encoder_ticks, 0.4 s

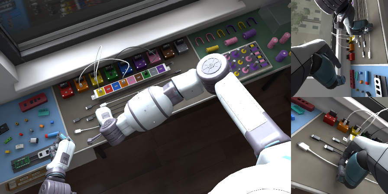R joints 80 8 -111 96 29 -77 112, 570 188 4, -1 6 -100, 100 -8 -1, 0, tips 24 49 134, 28 65 136, 9 54 90. L joints -22 60 8 134 15 -33 -12, 511 391 181, 66 37 -66, -60 79 -16, 13, tips 21 -34 153, 23 -82 154, 8 -55 93. Torso joints 557. Base. Camera 148 151 1299, 34 -14 -93, -39 -92 0
2959,2143,782,3139,2382,1175,3328,0,24,49,134,28,65,136,9,54,90,1794,2731,2144,3571,2223,1677,1917,13,21,-34,153,23,-82,154,8,-55,93,557,0,0,2048

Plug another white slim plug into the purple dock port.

3032,2229,764,3256,2389,1231,3259,0,25,60,128,30,55,130,9,54,84,1796,2731,2142,3570,2222,1676,1917,14,22,-34,153,23,-81,154,9,-54,93,557,0,0,2048
